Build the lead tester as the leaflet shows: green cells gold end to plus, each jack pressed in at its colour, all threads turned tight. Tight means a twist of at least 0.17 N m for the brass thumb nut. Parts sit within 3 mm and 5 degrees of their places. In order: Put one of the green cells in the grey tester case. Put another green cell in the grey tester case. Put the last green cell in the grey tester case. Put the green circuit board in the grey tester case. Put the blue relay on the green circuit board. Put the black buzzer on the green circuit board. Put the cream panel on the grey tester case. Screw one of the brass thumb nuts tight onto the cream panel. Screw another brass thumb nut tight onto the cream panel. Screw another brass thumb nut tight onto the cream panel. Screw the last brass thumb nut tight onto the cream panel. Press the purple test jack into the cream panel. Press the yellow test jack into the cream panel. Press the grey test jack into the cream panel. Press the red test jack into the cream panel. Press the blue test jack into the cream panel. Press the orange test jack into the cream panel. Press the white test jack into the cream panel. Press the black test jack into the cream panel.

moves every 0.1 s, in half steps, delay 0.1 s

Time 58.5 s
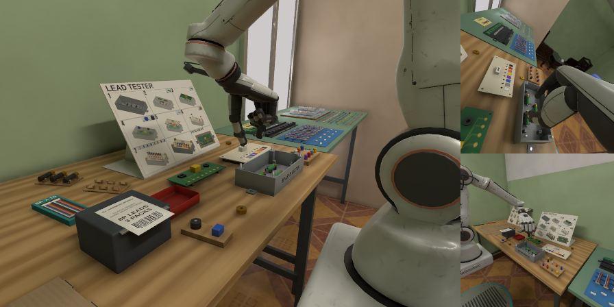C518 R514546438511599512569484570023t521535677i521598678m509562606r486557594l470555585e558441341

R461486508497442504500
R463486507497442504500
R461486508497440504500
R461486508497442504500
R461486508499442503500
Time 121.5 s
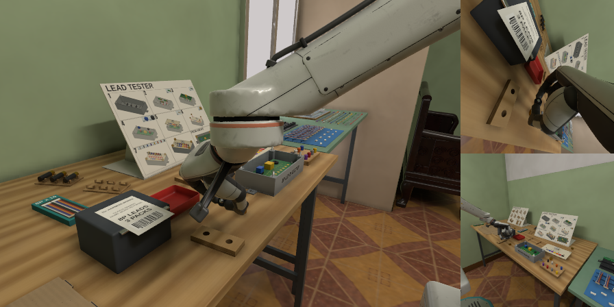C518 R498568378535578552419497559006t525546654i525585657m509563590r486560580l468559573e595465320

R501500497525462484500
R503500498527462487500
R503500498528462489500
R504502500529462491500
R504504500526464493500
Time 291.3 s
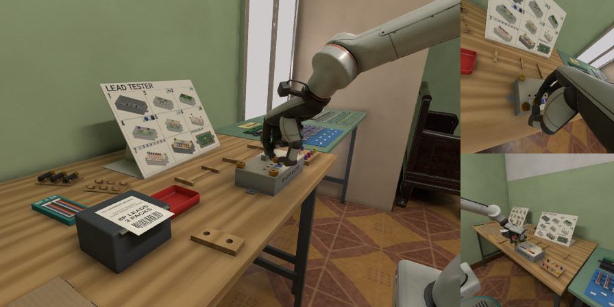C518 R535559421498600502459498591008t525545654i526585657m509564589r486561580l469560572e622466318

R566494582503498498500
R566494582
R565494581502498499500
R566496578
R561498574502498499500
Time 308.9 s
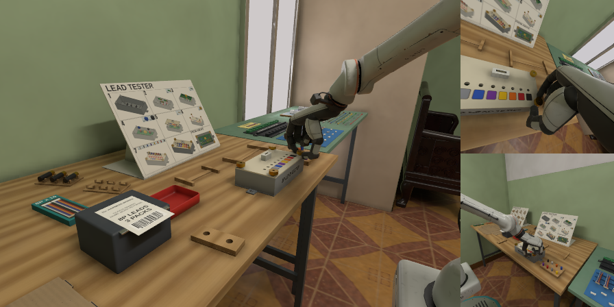C518 R558567454498600503455496589013t528541656i525589655m509562605r486557594l470555584e607463333

Rt502510493i499502503
Ri499503503
Rt501511493i499503504
Rt499510495i499500502
Rt499514494i501493498m500500496r499500496l500501497
Rt499520491i502486494m500499495l501500496
Rt500522490i503484493r500500496l501501496
Rt502522490i503485493m500500495r500500496l501501496
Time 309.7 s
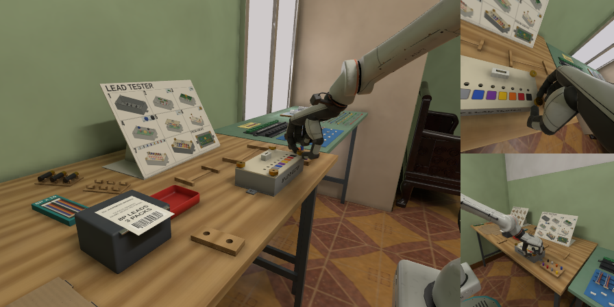C518 R558567454498600503455496589010t524543655i525587654m509561601r486557590l470556581e607463334

R503494501500512500500t504522490m500500495r500501496
R502494499500524500500r500501496l501501497
R501496497500530500500i502485494m500500496r500501496l500501497
R499496498500534500500t506522490m500500496r500501496l500501497
R499496498501534502500t507521489m500500496r500501496l500501497
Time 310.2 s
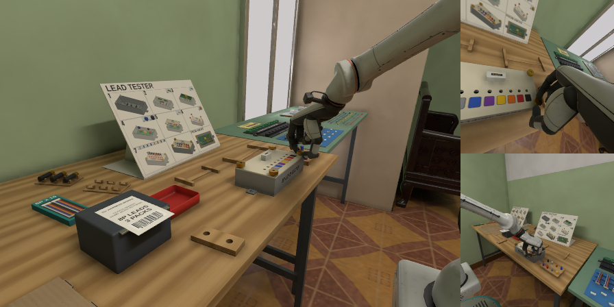C518 R558567454500600502471498596008t521544656i525586655m509561595r486558584l470558576e608463333

R499496498503534501500t509522489m500501496r500501497l500501497
R497498499502532499500r499501497
R497498499502534499500m500502498r499502498
R497498499501534502500t512522489i503486493
R496498500501532502500
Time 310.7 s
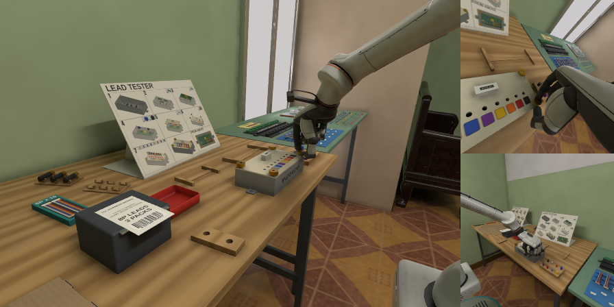C518 R559566454500600503501497600009t517544656i525586655m509563590r486560580l469559573e607463334

R496498500502526499500i502486493r500502499
R496498500502518499500t510521490i502485493
R500500500500494500500r500501499
hold
R496498497501496502500t510521490i502484493
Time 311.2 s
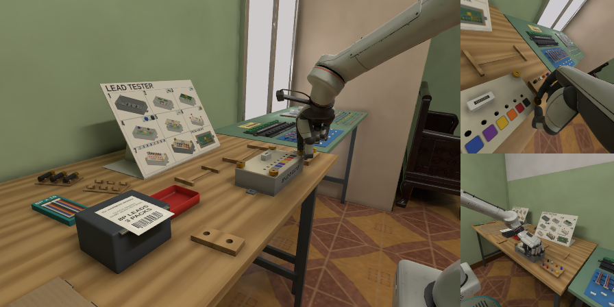C518 R559567454501600502509498600006t516546655i526585654m509563589r486561579l469559572e607463335

Rt510521490
hold
R494498497500506500500
R490496494503518501500
R490494494504520500500
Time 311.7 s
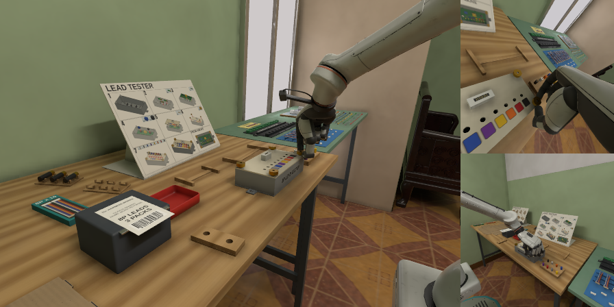C518 R559566454500600502512498599005t515547655i526585655m509563589r486561579l469559572e606463335

hold
R491496496
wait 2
Rt508511495i502491496
R491498496503498501500t501501500i500499500
R491496496501478502500t500499500i500501500
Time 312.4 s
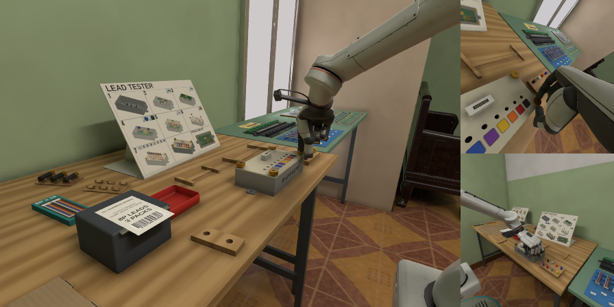C518 R559566454501600503519497598005t513548655i526585655m509563589r486561579l469559572e606463336

R493494495500456500500t501498500
R495494496502454499500t502497499i500501499
R501496497502460499500t502497499i500502499
R501496497500462500500t505494500i499505500m500499505r500499502l500499502
R502498499501466502500t508495500i499506501m500499508r500497509l500499505
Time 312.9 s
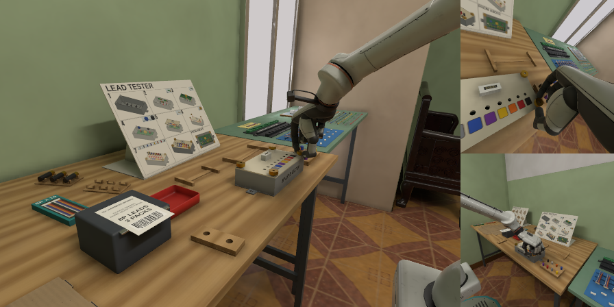C518 R557566454500600504483496599011t513544655i525589655m509563589r486561579l469559572e608463332

R503500501501468502500t508498500m500500508r500498506l501496506
R502500499500468500500t506500499i500500501m500500509r500496506l501498507
R496500497500472500500t503502499i500497500m500499508r500497505l500500504
R485500490499484503500t502502499l500501504
R490500483m500500503r500500503
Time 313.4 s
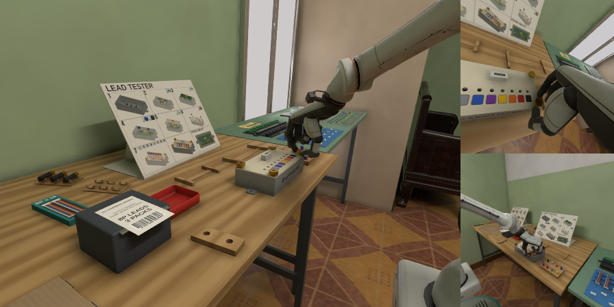C518 R557566454499600504456496590014t523541654i524592656m509562603r486556590l469557581e608463332

R528500480t501501500r500501502
R557500487r500501502l501499501
R552502503500500500500r500501502l501499501
R532504517i501489497l501499501
R490500528i502489497
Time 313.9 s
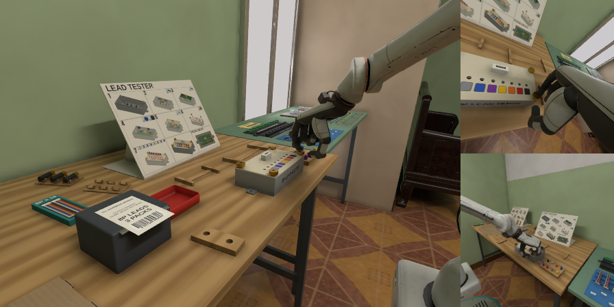C518 R564566452498600504456496590014t524543654i524595657m509562605r486557593l470556584e608463330

R458496532i500496499l500500501
R439498522i500499500
R439498509i499502500
R452498492t505507499
R469502481t509511498
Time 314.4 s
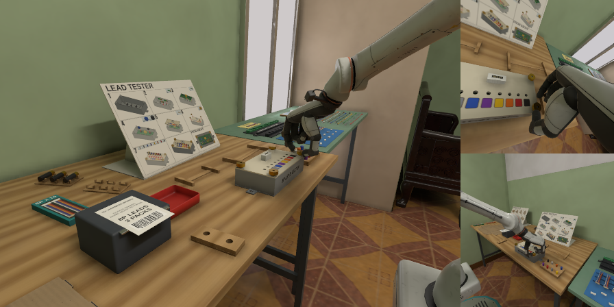C518 R554565456499600503455497589023t514532657i525590656m509562605r486557594l470556585e606463336

R505506472t508512496
R543504467t502503499
R563500477t500499500
R561500491
R550502507i501494499
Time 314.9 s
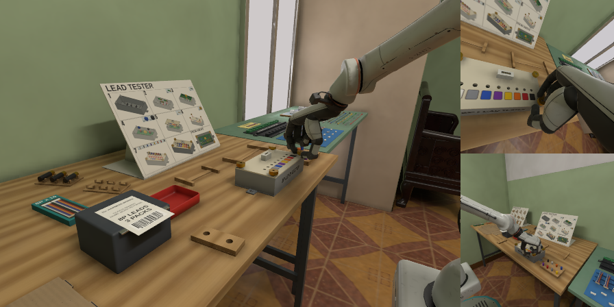C518 R559565451498600505456495589016t526543654i523600658m509562605r486557594l470556585e608463329

R530502518t499499500
R490500528i502489497
R458496532i500496499
R439498522i500499500
R438498507i500502500
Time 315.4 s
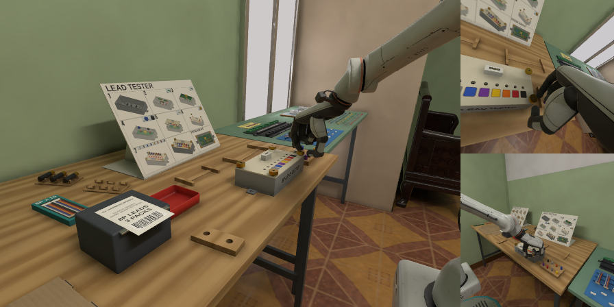C518 R558566457498600503456497590015t523539655i525589656m509562605r486557594l470556585e606463336

R450498491t504507499i500502500
R471502484t509511498
R514504483t506511497
R543502483t502503499
R533498489t500499500
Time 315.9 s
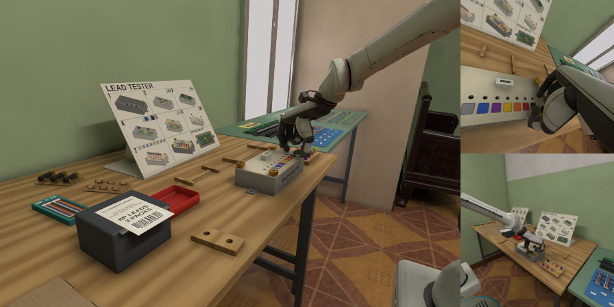C518 R554566454498600504456496590011t526544654i525591656m509562605r486557594l470556585e607463333

hold
hold
R500500500t499499500
hold
hold
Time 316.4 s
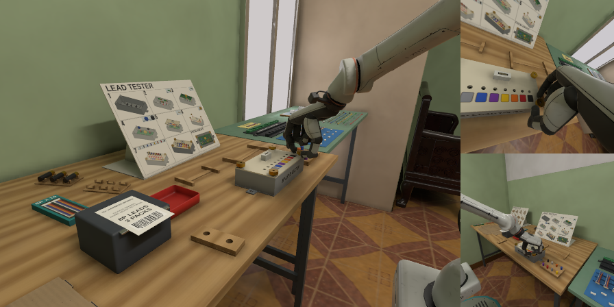C518 R556566453498600504456496590013t524542655i525591656m509562605r486557594l470556585e608463332

R504500503
R507500505
R506500506
hold
hold
Rt500501500i500499500
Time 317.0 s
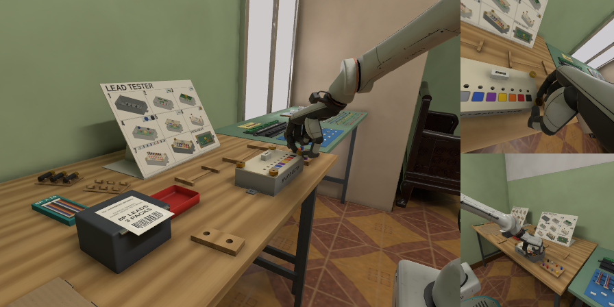C518 R557566454498600503456496590013t524542655i525591656m509562605r486557594l470556585e607463333

Rt500505500i500495500
hold
Rt500504500i500495500
Rt500498500i500499500
Rt501503498i501495498m500500499r500500499l501500499
Rt501511494i502488494m500500496r500500496l501500496
Rt502519491i503482490m500500495
Rt502518492m500500495r500500496l501501496
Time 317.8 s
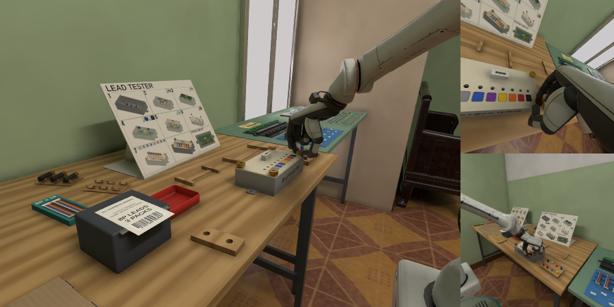C518 R557566454498600503456496590006t525546654i525585656m509562602r486557591l470556582e607463333

R502498499t501519492i503483491m500500495r500500496l501501496
Ri503483492m500500496r500500496
Rm500500496r500501496l500501497
Rm500500496r500501496l500501497
hold
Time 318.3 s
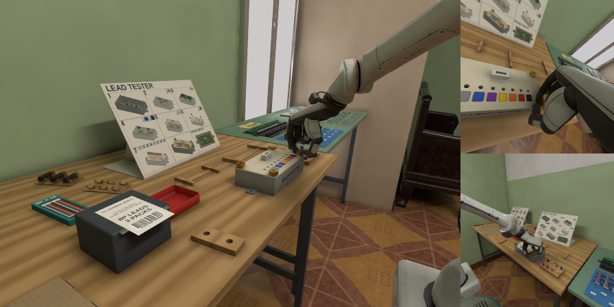C518 R557566454498600504456496590004t525547653i525585656m509562595r487557585l470557577e607463333

R502498499500508500500m500500496r499501496l500501497
R502498499500520500500
R502498499500518500500m500501497r499502498l500501498
hold
hold
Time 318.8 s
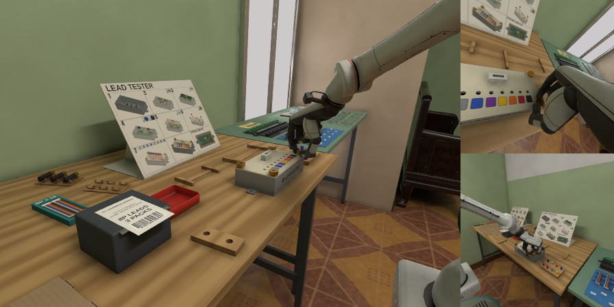C518 R557566454498600504466496594004t525548653i525585656m509563590r486559581l469559573e608463332

R504498500500512500500t502517493m500501499r500502499l500500499
R504498500500522500500
R504498500500516500500
hold
hold
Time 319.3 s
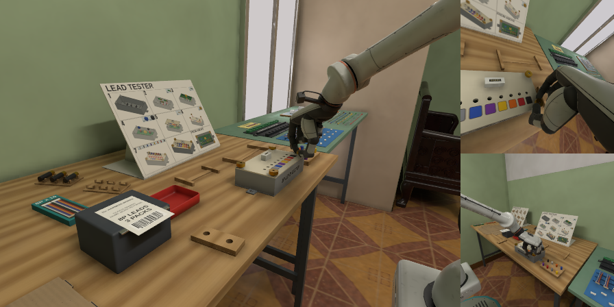C518 R557566454499600504476496597004t525548654i525584656m509564589r486561580l469559572e608463332

R506500499500512500500
R506500499498522501500
R506498499500516500500
hold
hold
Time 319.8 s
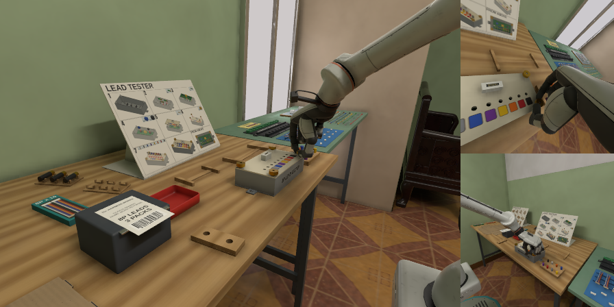C518 R557566454500600504485496599004t524548654i525584656m509564589r486561580l469559572e608463332

hold
R506500499499502503500t502509497i502491496
R508500498499500503500t500499500i500499500
R508500498500488500500i500501500
R506498499500474500500t500498500i500501500
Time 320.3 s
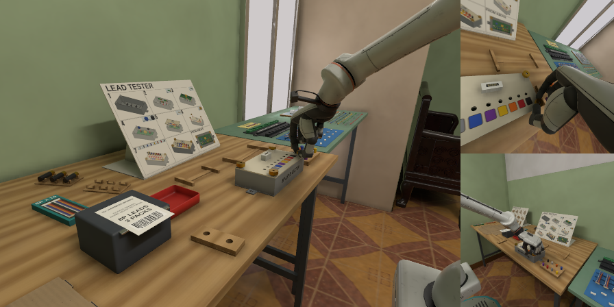C518 R557566454500600504481496598007t524547654i525586656m509564589r486561580l469559572e608463332

R506498499500470500500i500501499
R505498502501470502500t500497499i500502499
R503498501499470503500t500498500i499501499m500499503r500499502l500499502
R502498499501480502500t500496500i499503500
R503498496t500498500r500499502
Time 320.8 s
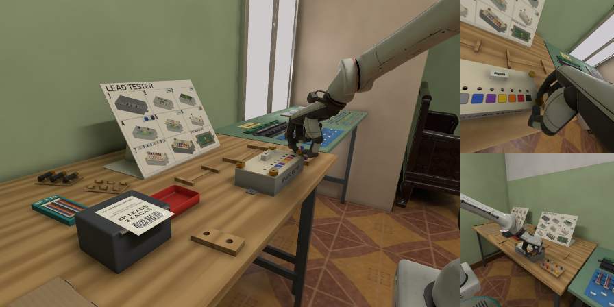C518 R558566454499600504456496590011t524543654i525589656m509563591r486560581l468558574e607463333

Rt500499500
Rm500499505r500499503l501500502
hold
Rm500499506r500500504l501500502
Rm500500506r500501505l500499502
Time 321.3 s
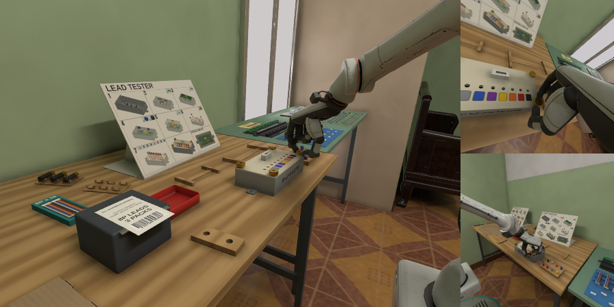C518 R558566453498600504456496590012t524542654i525591656m509562597r486559585l469558576e608463332

R498500501t500500501m500500507r500500505l501497505
R499502503l501497505
Rm500500503r499500503l501498504
Rm500500502r499500503l501500503
R500498500r500499502
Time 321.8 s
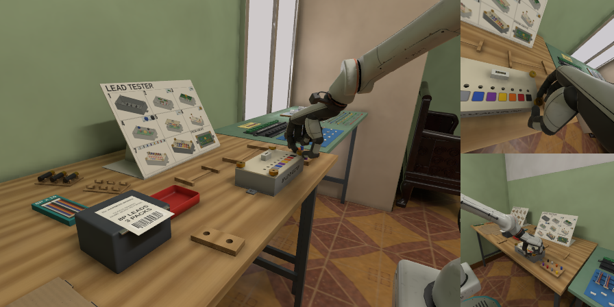C518 R557566454498600504456496590012t524542655i525591656m509561605r485559592l470555583e607463333

Rt500505500i500496501r500498502l500501502
hold
Ri500495500l500500501
Rt501498500i501494500
Rt501501498i501497498
Rt501509496i502491495m500500497r500501497l501501497
Rt502517492i503485491m500499495r500500496l501501496
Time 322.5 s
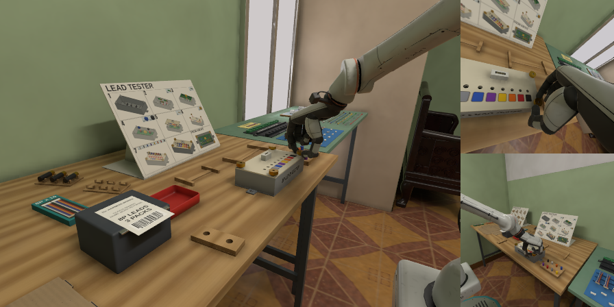C518 R557566454498600504456496590008t525544654i525586657m509561605r486557593l469555584e607463333

Rt502518492i503483491r500500496
R500498500500506500500t502518492i503482491m500500495r500500496l501501496
R502498499500516500500t501514495i502486494m500500495r500501496
R501498497500524500500t501510497i502490496r500501496l501501497
R501498497500530500500t501512496i502488495m500500496r500501496l500501497
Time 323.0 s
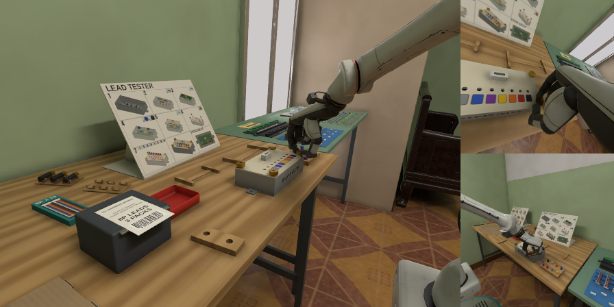C518 R557566454498600504464496593004t524547654i525585656m509561597r486558587l470557578e608463332

R502498499498532501500t502514494i503486493m500500496r500501496l500501497
R503500498500532500500t502515493i503484492m500500496r500501496l500501497
R503500498499532498500t503517492i503483491m500501497r500501496l500501497
R503498498499532498500m500502498r500501497
R505498497500534500500m500502498r499502498
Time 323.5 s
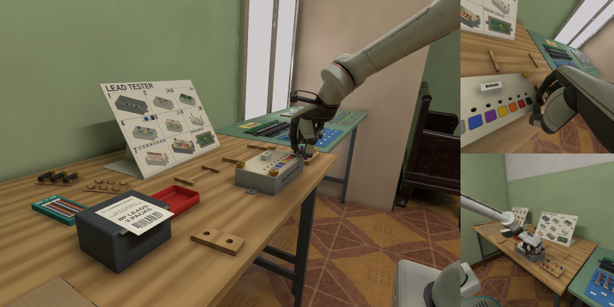C518 R557566454499600503492496600003t523548653i527584656m509562591r486559581l469559573e608463333

R507500496500534500500m500502498
R508500498500534500500
R508498498500534500500
R509498495500530500500
R509498495500522500500
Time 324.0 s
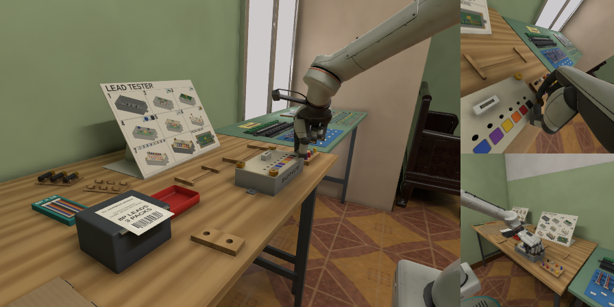C518 R556566454500600505524496597004t522549653i527584656m509564589r485560580l469559573e605463337

R509498495497516499500
R502498499500498500500
hold
Rt507516493r500501499
hold
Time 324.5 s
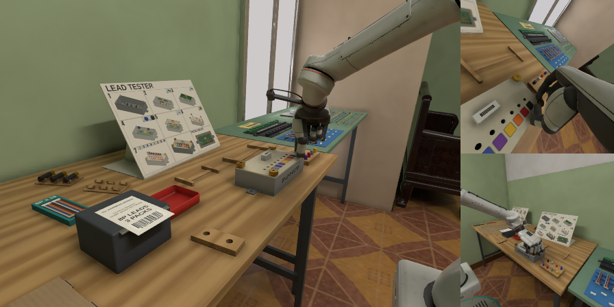C518 R556566454501600505525495597003t522549653i527584656m509564589r485560580l469559573e605463337

hold
R511498496498514501500
R521498493498524501500t500514494i502483492
R521498493498518501500
hold
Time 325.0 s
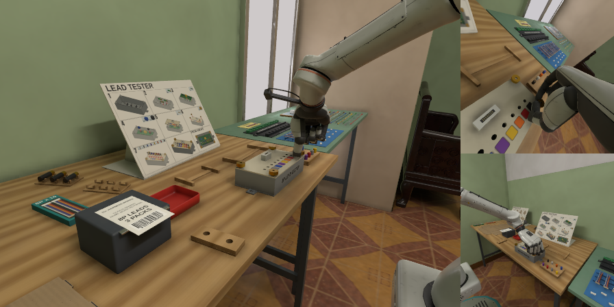C518 R556566455501600504534496594000t528553653i526581656m509564589r486561579l469559573e603463339

hold
hold
R521502488t499508497i502492496
Rt499500500i500499500
R522502490t500499500i500501500
R520502491t499498500i499501500
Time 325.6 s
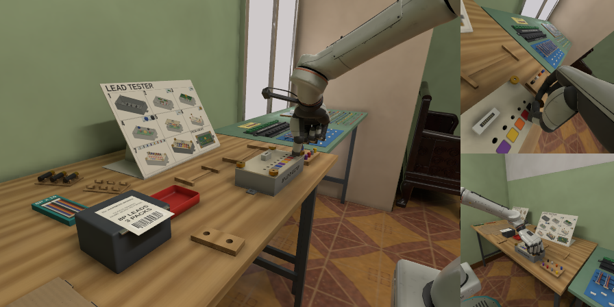C518 R556565455501600504535496594000t529551654i526582657m509564589r486561579l469559573e603463339

R516502491t498499499i499500499
R510502494t496499499i500500498
R509500495t493493500i499507498m500499506r500500504l501498503
R509496495t491491500i499508498m500499508r500498505l501496505
Rt491491501i499507499m500499508r500497510l501497507
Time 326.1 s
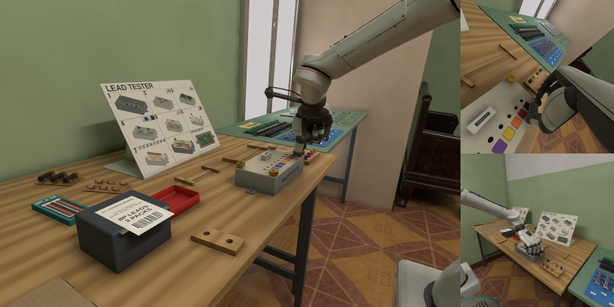C518 R558565454501600504536496593011t528544654i525589656m509563592r486560582l469558574e604463338

Rt497497501i500502501m499500509
Rt500501501i500499501m499499508r500500505
Rt502503500m500499506r500500503l501500502
R500500500m500500503r500500503l501500502
R498504501499500498500i500499500l500500503
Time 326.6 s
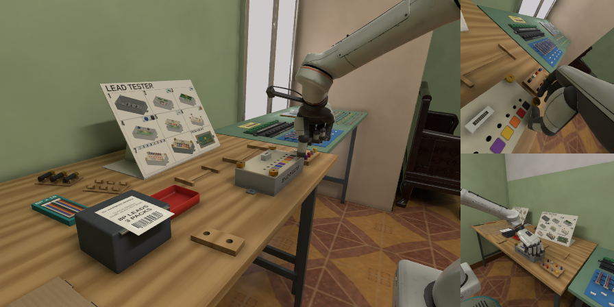C518 R559565453500600504536496593015t524540655i524593656m509561604r486558591l470555581e604463338

R497508502r500499502
Rm500500501l500500502
hold
hold
Rt500504500i500495500
hold
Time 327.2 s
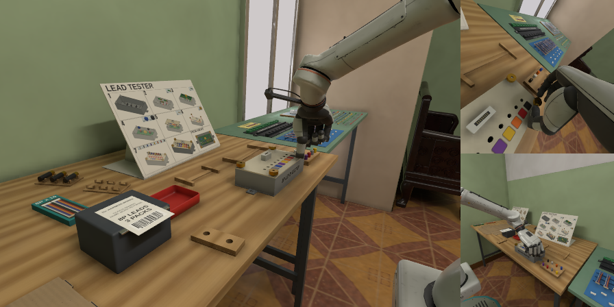C518 R558566454501600503536497593013t524542654i524592657m509562605r486557594l469555584e604463339

Ri500495500
Rt500502501i501495500
Rt500497501i501495500
Rt500498500i500499499
Rt501506497i501493496m500500498r500500498l501500499
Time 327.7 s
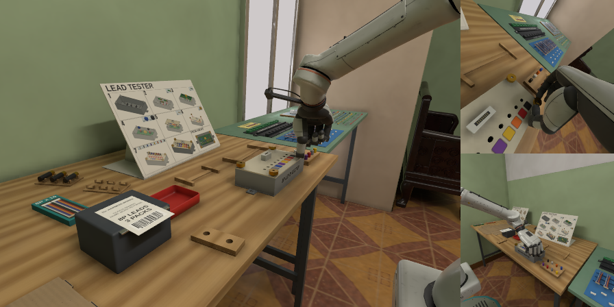C518 R558566454501600503536497593009t524543654i525586657m509562605r486557594l469555584e604463339

Rt501514494i502487492m500499495r500500496l501501496
R500500500t502519492i503482490r500500496
Rt502517493m500500495r500500496l501501496
Rt502518493i503482491m500500495r500500496l501501497
Rr500501496l501501497
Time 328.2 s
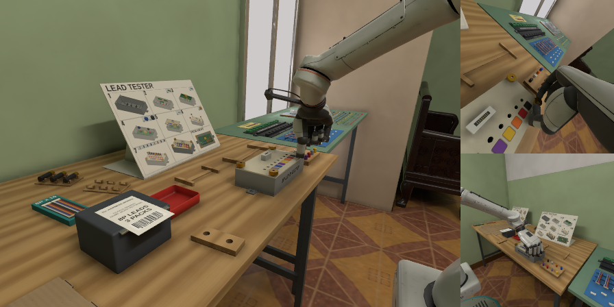C518 R558566454501600503536497593005t524546653i525584655m509561598r486557588l470557579e604463339

Rm500500496r500501496l500501497
Rm500500496r500501496l500501497
hold
R500498500500508500500m500501496r499501496l500501497
R500498500500524500500
